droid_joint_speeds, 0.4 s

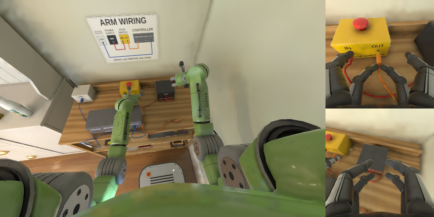R joints 3 -24 85 61 42 -98 105, 617 -171 215, 65 17 -74, 26 -97 0, 27, tips 18 -21 147, 18 21 147, -18 21 147, -18 -21 146. L joints -7 -23 63 58 15 -55 104, 652 130 69, 78 -9 -62, -12 -99 0, 116, tips 18 66 146, 18 -66 144, -18 -9 148, -18 9 148. Torso joints 689. Base. Camera 101 -10 721, 53 -7 -85, -14 -99 0

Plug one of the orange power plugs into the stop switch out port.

[0.00, 0.00, 0.00, 0.00, 0.00, 0.00, 0.00, 0.78, 0.000, 0.000, 0.000, 0.000, 0.000, 0.000, 0.000, 0.000, 0.000, 0.000, 0.000, 0.000, 0.02, 0.08, -0.05, -0.06, 0.05, 0.05, -0.09, 0.08, 0.000, 0.000, 0.000, 0.000, 0.000, 0.000, 0.000, 0.000, 0.000, 0.000, 0.000, 0.000, 0.000, 0.000, 0.000, 0.000]
